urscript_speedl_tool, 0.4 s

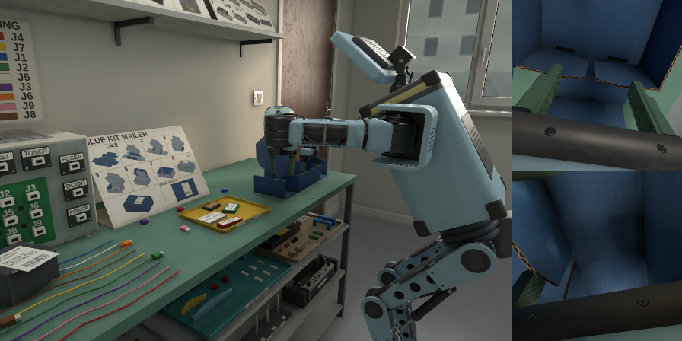R 254 426 1563, -3 100 -5, 56 5 83, 110. L 109 356 1336, 1 100 0, 81 -1 -58, 75. Base. Camera 441, 0 26 97, 100 0 0

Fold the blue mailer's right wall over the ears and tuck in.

speedl(in_tool([0.000, -0.019, -0.059, 0.00, 0.00, 0.00]), a=5) # right
rq_move(0) # right
speedl(in_tool([0.000, 0.000, 0.000, 0.00, 0.00, 0.00]), a=5) # left
rq_move(80) # left
set_base([0.000, 0.000, 0.000])
